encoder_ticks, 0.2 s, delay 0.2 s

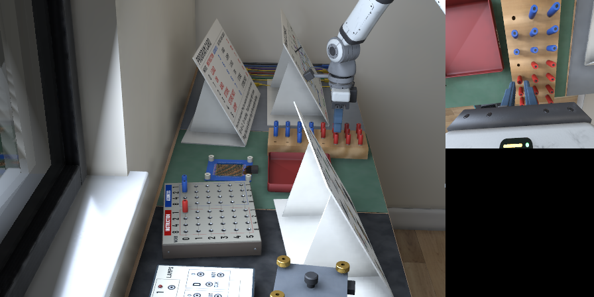R joints 57 44 102 0 33 -51, 354 -459 89, 1 0 -100, -12 -99 0, 18. Torso joints 512. Base. Camera 703 1344 880, -1 -90 -43, -100 2 0
2701,2554,3206,2052,2429,1469,18,512,0,0,2048

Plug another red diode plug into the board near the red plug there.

2701,2583,3200,2051,2406,1470,18,512,0,0,2048
